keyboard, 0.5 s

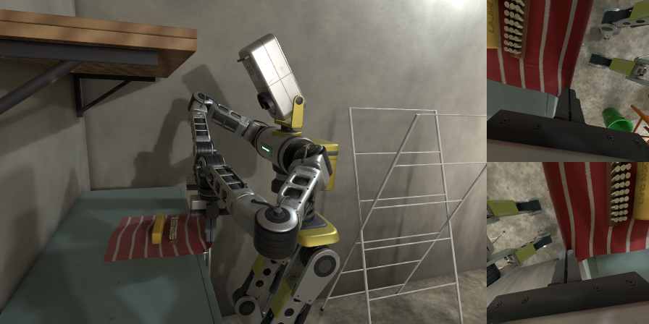R -130 403 968, -1 100 0, -97 -1 -23, 2. L -79 402 756, 0 100 0, 97 1 24, 2. Base. Camera 442, 1 23 97, 100 -4 0

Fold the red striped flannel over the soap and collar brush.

R> a77 r43 s20 i1 l3 x2 L> a76 r42 s19 i1 l2 x2
